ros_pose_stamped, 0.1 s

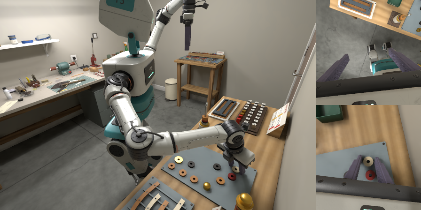R 587 -310 17, 27 26 -93, 69 -72 0, 42. L 337 160 439, 0 0 -100, 0 -100 0, 128. Base. Camera 389 -832 604, -22 85 -49, 97 22 -5
right_pose: {position: {x: 0.5872, y: -0.3102, z: 0.0173}, orientation: {x: -0.911, y: -0.366, z: -0.176, w: 0.072}}
right_gripper: {position: 0.0418}
left_pose: {position: {x: 0.3367, y: 0.1603, z: 0.4392}, orientation: {x: 1.000, y: 0.001, z: 0.000, w: 0.001}}
left_gripper: {position: 0.1280}
base: {forward: 0.0000, left: 0.0000, turn_left: 0.000}

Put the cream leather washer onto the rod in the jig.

right_pose: {position: {x: 0.5872, y: -0.3105, z: 0.0173}, orientation: {x: -0.912, y: -0.364, z: -0.176, w: 0.072}}
base: {forward: -0.0001, left: 0.0000, turn_left: 0.000}
